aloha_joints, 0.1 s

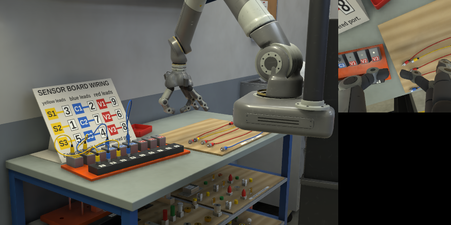R joints 13 32 -22 111 8 43 70, 506 -269 145, 4 -3 -100, -60 -80 0, 24, tips 0 -25 158, 30 116 165, 0 23 160, -30 124 157. Torso joints 865. Base. Camera -159 1385 506, 38 -90 -20, -92 -39 1
[0.222, 0.566, -0.385, 1.936, 0.132, 0.754, 1.217, 0.16, 0.000, -0.025, 0.158, 0.030, 0.116, 0.165, 0.000, 0.023, 0.160, -0.030, 0.124, 0.157, 0.865, 0.000, 0.000, 0.000]

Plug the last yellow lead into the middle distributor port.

[0.243, 0.664, -0.465, 1.877, 0.204, 0.850, 1.407, 0.16, 0.000, -0.025, 0.158, 0.030, 0.122, 0.159, 0.000, 0.023, 0.160, -0.030, 0.124, 0.158, 0.865, 0.000, 0.000, 0.000]
